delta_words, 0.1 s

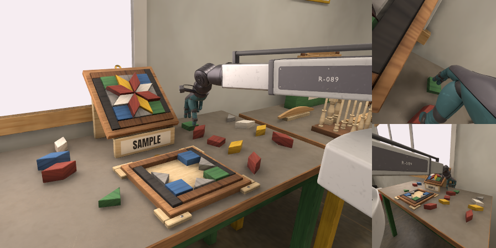R 36 371 1093, 0 100 0, -28 0 96, 78, tips 15 1 122, 24 94 122, 6 94 123, -9 31 79, -18 32 70. Base. Camera 1281, 2 34 94, 100 -5 0

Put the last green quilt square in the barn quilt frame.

R down 2 away 31 tipaway 1 ccw 9 open 1t500500500i500500500m500500500r500500499l500500501 B500500500
